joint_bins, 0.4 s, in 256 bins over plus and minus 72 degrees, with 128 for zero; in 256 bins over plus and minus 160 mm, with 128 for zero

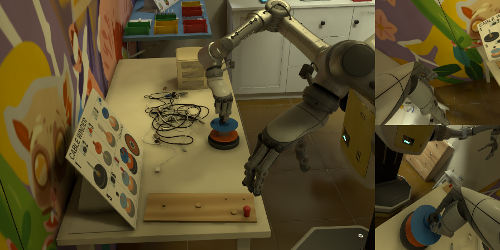R joints 105 80 -96 114 146 -60 -70, 518 -227 112, 3 5 -100, -29 96 4, 11, tips 15 29 134, 17 65 135, 7 49 67, -11 46 60. L joints 110 103 -67 99 -90 100 -137, 477 452 367, 1 0 -100, -91 -42 0, 104, tips 9 10 133, 25 -112 135, 6 -113 135, -11 -113 131. Torso joints 479. Base. Camera 636 1067 838, 1 -86 -50, -100 1 -3

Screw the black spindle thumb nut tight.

143 137 108 148 101 159 189 0 128 128 128 128 128 128 128 128 128 128 128 128 128 128 128 128 128 128 128 255 128 128 128 128 128 128 128 128 128 128 128 128 129 128 128 128
